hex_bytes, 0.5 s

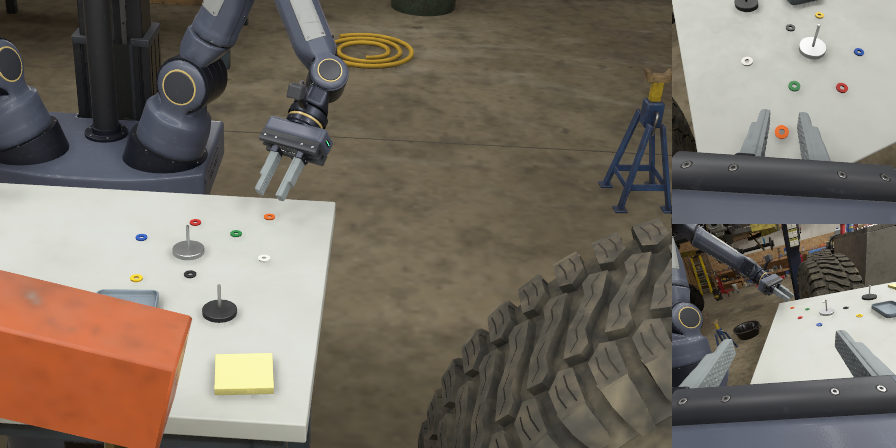R -575 734 1574, 100 7 5, 4 13 -99, 110. L -80 816 1589, -39 62 -69, -87 0 49, 30. Camera 866, 2 48 88, 100 -3 0

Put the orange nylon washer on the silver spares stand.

8008007FF8008008000007BC8018A37F57FD805BAD
